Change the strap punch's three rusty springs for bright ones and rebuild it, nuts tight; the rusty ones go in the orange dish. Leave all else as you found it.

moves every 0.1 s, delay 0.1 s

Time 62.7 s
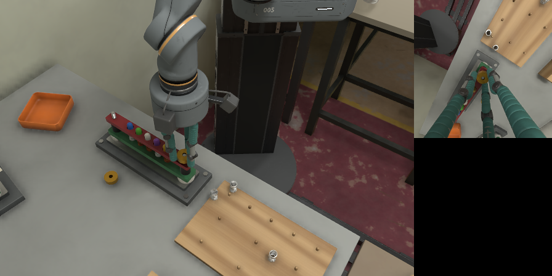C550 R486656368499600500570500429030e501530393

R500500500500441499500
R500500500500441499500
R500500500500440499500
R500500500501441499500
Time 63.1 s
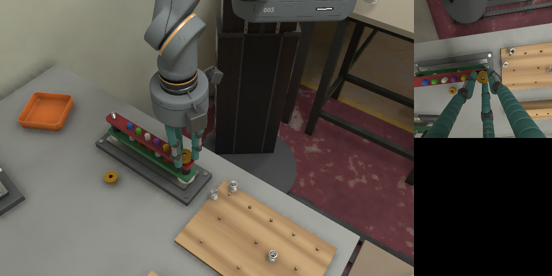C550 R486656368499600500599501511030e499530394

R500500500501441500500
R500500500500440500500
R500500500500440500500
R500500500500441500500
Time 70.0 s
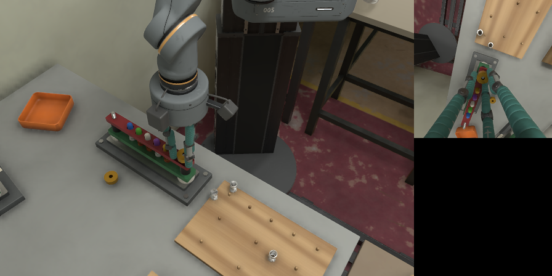C550 R486655368499600500553500415029e501530393

R500500500501441499500
R500500500501441499500
R500499500500441499500
R500499500500441500500
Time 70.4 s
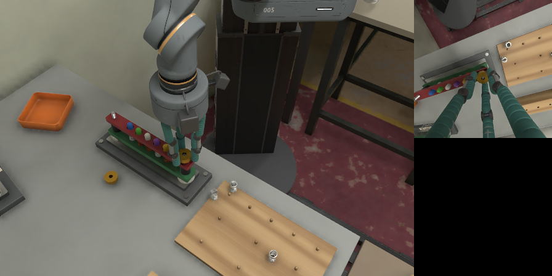C550 R486655368500600500599500488029e500530394

R500499500501440500500
R500500500500441500500
R500500500500442500500
R500500500500441500500
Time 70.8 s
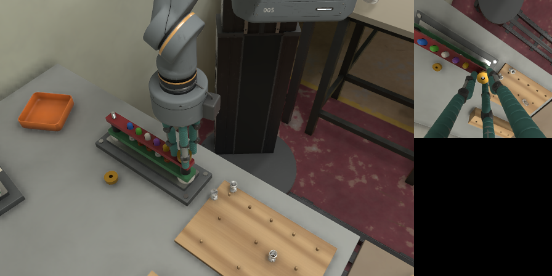C550 R486655368500600499571500570029e498530395

R500500500500441500500
R500500500500440500500
R500500500500441500500
R500500500500442500500
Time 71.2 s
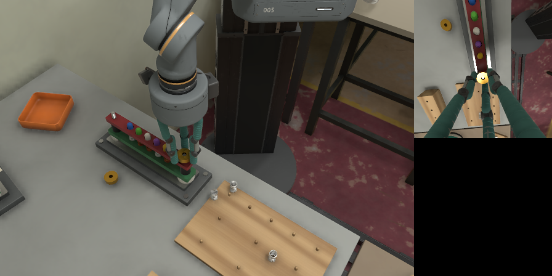C550 R486655368500600500490500599029e497530396

R500500500500448500500
R500500500500467500500
hold
hold
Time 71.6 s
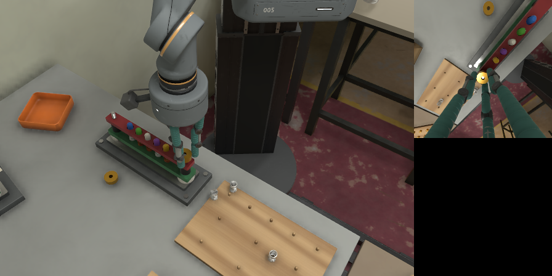C550 R486655368500600500429500570029e496531397

hold
R500500500500500500500
R500500500500500500510
hold
hold
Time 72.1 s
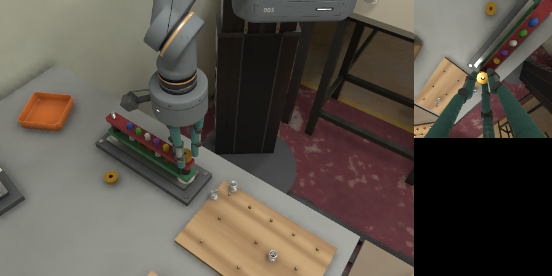C550 R486655368500600500426500567030e496531397

hold
R500500500500504500500
R500500500500522500500
R500500500500543500500
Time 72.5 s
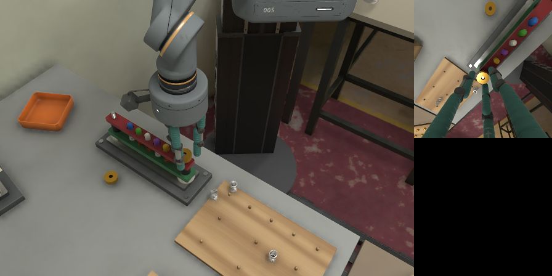C550 R486655368500600500426500568040e496531397

R500500500500554500500
R500500500500558500500
R500500500501559500500
R500500500501559500500
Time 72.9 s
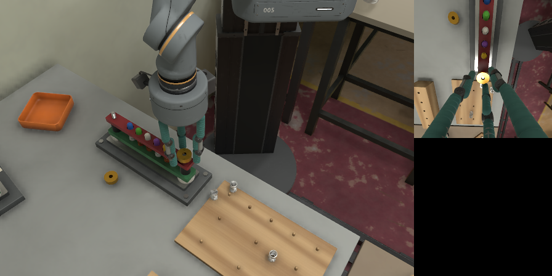C550 R486655368500600500494500600040e497530396

R500500500500559500500
R500500500500559501500
R500500500500559501500
R500500500500559500500
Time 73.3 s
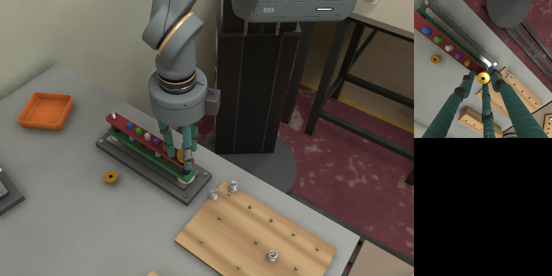C550 R486655368500600500574500567040e498530395

R500500500500559500500
R500500500501559500500
R500500500501559500500
R500500500500559500500e500500500
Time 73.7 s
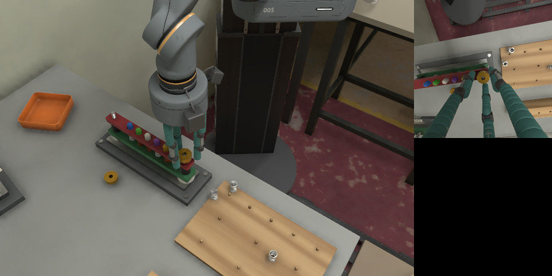C550 R486655368500600500600500496040e500530394

R500500500500559501500
R500500501500560500500
R501500500500559500500
R501500499500559500500
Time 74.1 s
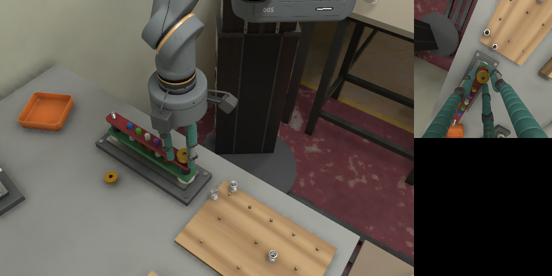C550 R486655368500600500549500413040e500530393

R500500499500558501500
R500500500501559501500
R500500500501559500500
R500500500500559500500
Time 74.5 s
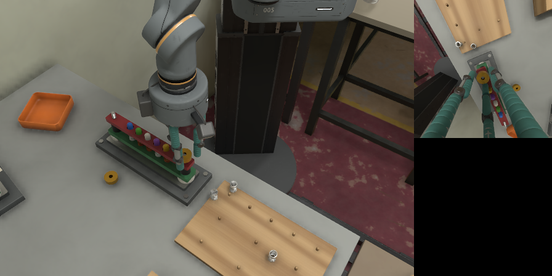C550 R486655368500600500474500403040e503530393

R500500500500559501500
R500500500500559501500
R500500500500559500500
R500499500501559500500
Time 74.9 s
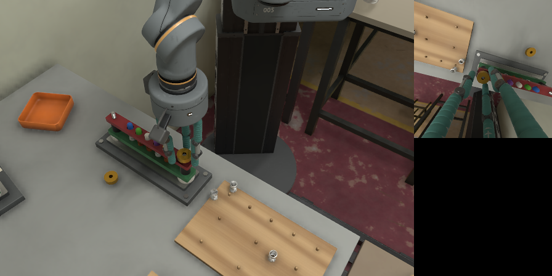C550 R486655368500600500408500460040e505531393

R500500500501557500500
R500500499500551501481
R500500500500533501500
R500500500500513500500
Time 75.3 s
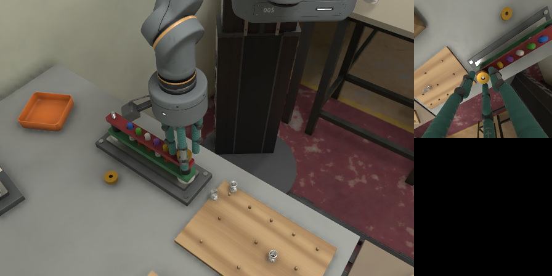C550 R486655368500600500415500552038e507532393

R500500500500503500500
hold
R500500500500500500500
hold
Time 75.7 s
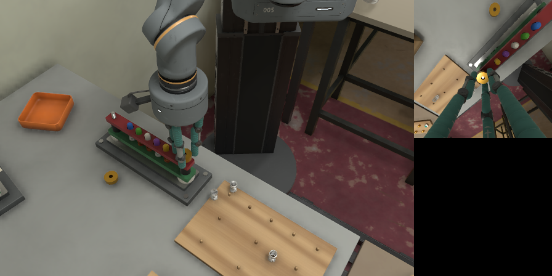C550 R486655368500600500422500562030e508532393

R500500500500498500500
R500500499500488500500
R500500499500475500500
R500500500500460500500
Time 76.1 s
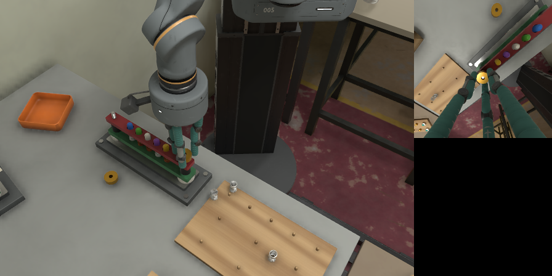C550 R486655368500600500417500556029e507532393

R500500500500448500500
R500500500500443500500
R500500500500440500500e492497499
R500500500500441500500
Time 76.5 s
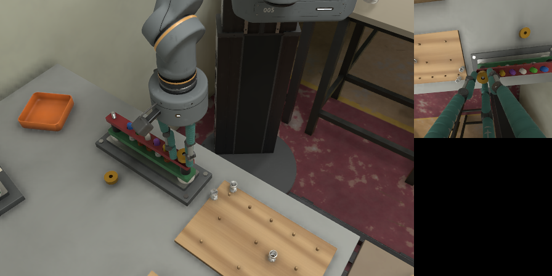C550 R486655368500600500401500487029e506531393

R500499500500441500500
R500499500500441500500
R500499500500441500500
R500498500500441500500
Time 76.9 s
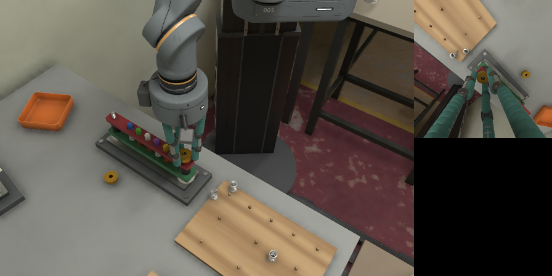C550 R486655368500600500448500414029e503530393

R500498500500441499500
R500498500500441499500
R500497500500443500500
R500497500500455500500
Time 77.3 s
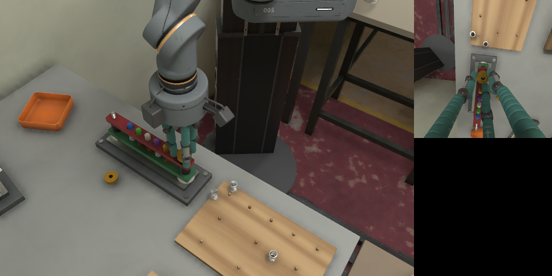C550 R486655368500600500535500406029e501530393

R500497500500468499500
R500497500500483499500
hold
hold
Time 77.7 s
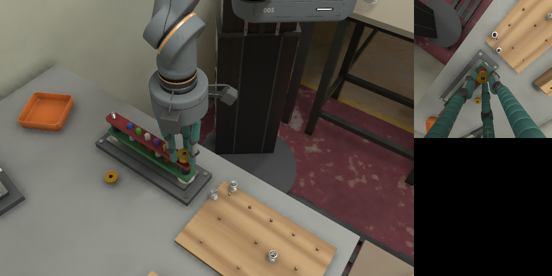C550 R486655368500600500576500435029e500529394

R500497500500488500500
R500497500500474500500
R500497500500460499500
R500497500500448500500
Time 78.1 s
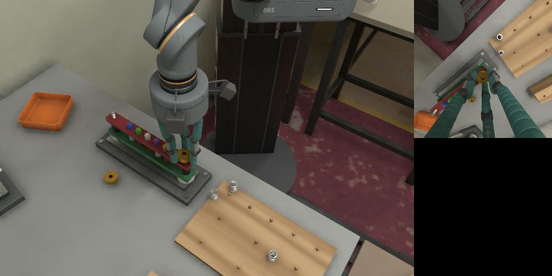C550 R486655368500600500584500446029e500529394

R500497500500442500500
R500497500500441499500
R500497500500441500500
R500499501500441500500
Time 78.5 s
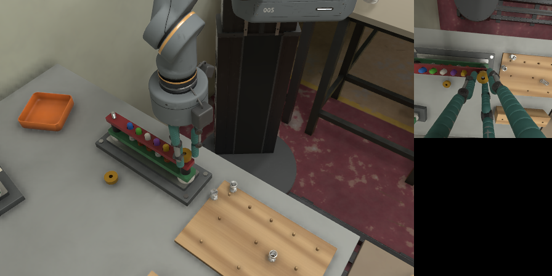C550 R486654368500600500595500531029e499529395

R500500501500441500500
R500500500500441499500
R500500500500441499500
R500500501500441500500
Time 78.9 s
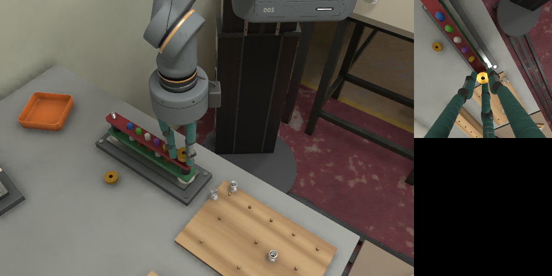C550 R486654368500600500535500594029e497530397

R500500501500441500500
R500500500500442500500
R500500500500454499500
R500499500500468499500
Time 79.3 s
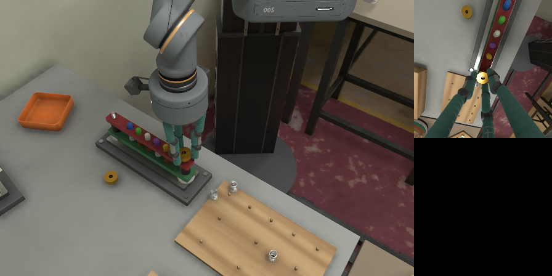C550 R486654368500600500449500586029e497530398

R500499500499484500500
R500500500499495500500
R500500500500499500500
R500500500
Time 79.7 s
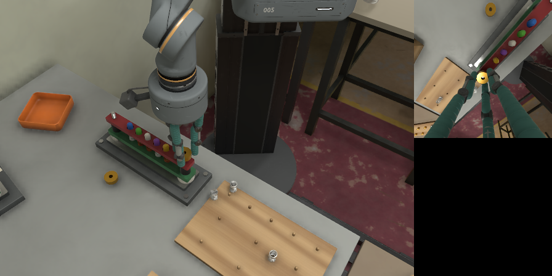C550 R486654368500600500426500567029e496530399

hold
hold
hold
R500492500
R499484500500501500500
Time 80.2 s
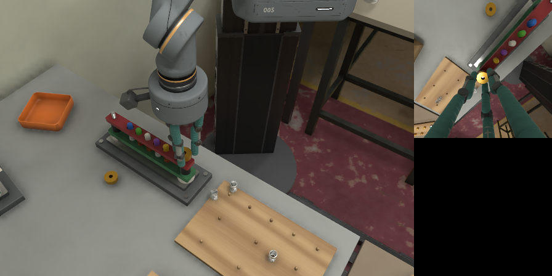C550 R486654368500600500426500567029e496530398

R495483498500503500500
R489487495500506500500
R477493489500511500500
R467499485500515500500
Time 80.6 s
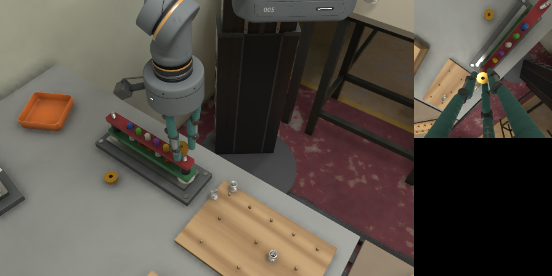C550 R484648367500600500429500570029e496528402

R463506483500517500500
R464511484500518500500
R471522487500518501500
R478533489499518501500
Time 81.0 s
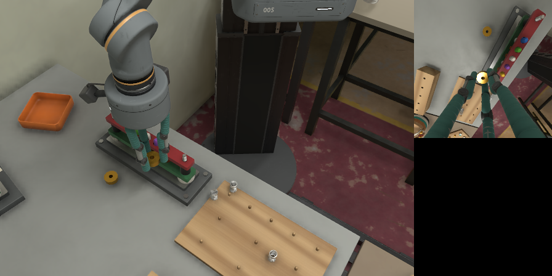C550 R469650360501600501449500586029e487534398

R485540492499518501500
R491542496499518501500
R495540498499517501500
R498535499500514501500
